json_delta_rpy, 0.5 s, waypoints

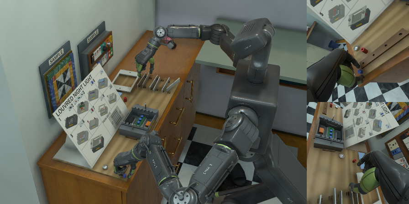R 548 -298 143, 0 1 -100, 55 83 0, 36, tips 15 11 124, 15 82 126, 6 43 74, -10 40 66, -22 39 59. L 452 270 31, 1 14 -99, -100 5 0, 12, tips 15 -28 124, 15 -65 125, 6 -44 74, -10 -40 66, -22 -39 59. Base. Camera 60 1225 1181, 22 -76 -61, -96 -29 2

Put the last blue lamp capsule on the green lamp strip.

{"right": {"position": {"x": 0.2, "y": -0.3, "z": -0.4}, "thumb": {"thumb_x": 0.0, "thumb_y": 0.1, "thumb_z": 0.0}, "index": {"index_x": 0.0, "index_y": 0.9, "index_z": 0.0}, "middle": {"middle_x": 0.3, "middle_y": 0.1, "middle_z": -0.8}, "ring": {"ring_x": 0.0, "ring_y": -0.1, "ring_z": -0.8}, "little": {"little_x": 0.2, "little_y": 0.0, "little_z": 0.1}}, "left": {"position": {"x": -0.1, "y": 0.2, "z": 0.2}, "rotation": {"roll": -0.1, "pitch": -0.2, "yaw": 0.1}, "grip": 0.00, "thumb": {"thumb_x": 0.1, "thumb_y": -8.3, "thumb_z": 0.0}, "index": {"index_x": 0.2, "index_y": 7.3, "index_z": 0.1}, "middle": {"middle_x": -0.1, "middle_y": 0.1, "middle_z": 0.0}, "ring": {"ring_x": 0.0, "ring_y": 0.0, "ring_z": 0.2}, "little": {"little_x": 0.2, "little_y": 0.0, "little_z": 0.0}}, "base": {"forward": -0.9, "left": 0.0, "turn_left": 0.0}}
